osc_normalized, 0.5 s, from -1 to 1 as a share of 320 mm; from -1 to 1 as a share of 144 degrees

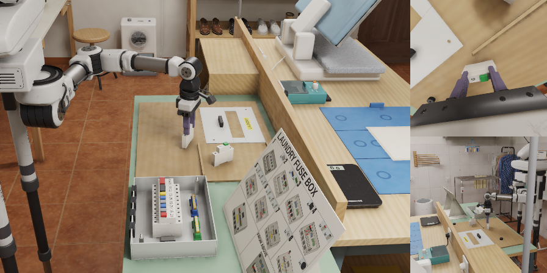R 674 220 80, 1 1 -100, -39 -92 -1, 44. Base. Camera 555 -1221 881, 11 86 -50, 99 -10 4

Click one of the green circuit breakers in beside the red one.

[-0.016, -0.084, 0.283, 0.000, -0.001, -0.013, 0.37, 0.000, 0.000, 0.000]
